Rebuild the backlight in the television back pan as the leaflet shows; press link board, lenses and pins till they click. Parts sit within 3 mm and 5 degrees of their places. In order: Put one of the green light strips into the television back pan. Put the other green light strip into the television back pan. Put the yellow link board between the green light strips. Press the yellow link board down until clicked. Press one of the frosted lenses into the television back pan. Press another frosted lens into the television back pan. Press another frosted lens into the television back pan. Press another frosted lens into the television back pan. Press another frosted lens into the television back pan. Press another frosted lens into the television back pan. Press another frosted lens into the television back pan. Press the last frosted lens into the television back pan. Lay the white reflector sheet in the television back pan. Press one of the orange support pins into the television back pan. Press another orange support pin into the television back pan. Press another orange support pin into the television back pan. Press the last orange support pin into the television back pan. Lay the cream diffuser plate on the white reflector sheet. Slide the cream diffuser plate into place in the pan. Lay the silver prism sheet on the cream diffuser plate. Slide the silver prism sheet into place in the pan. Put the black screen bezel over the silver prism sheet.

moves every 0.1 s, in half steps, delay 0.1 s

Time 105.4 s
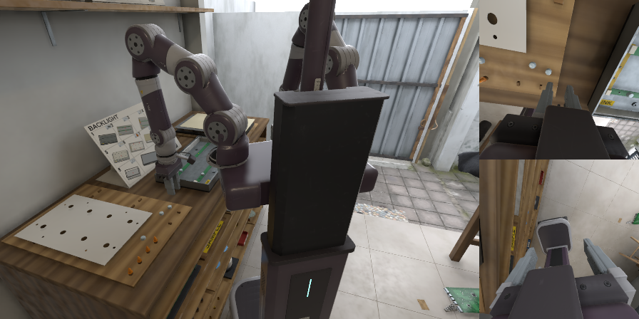C530 R545621500500600500598500519094e559499476 L433639440501600501532499595026e434512435

L461500395
L462500397
L462502401
L463504405
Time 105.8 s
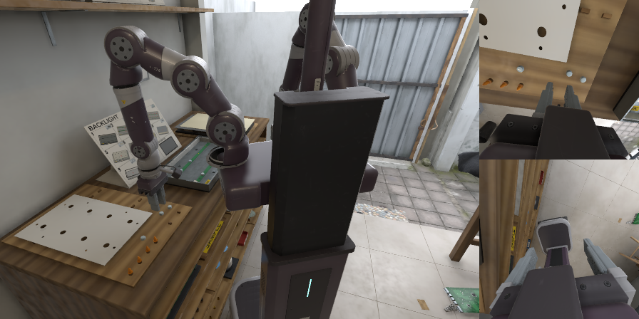C530 R545621500500600500598500519094e559499476 L424639415500600501532499595026e430512415

L467512416
L469520430
L478528455
L488532477
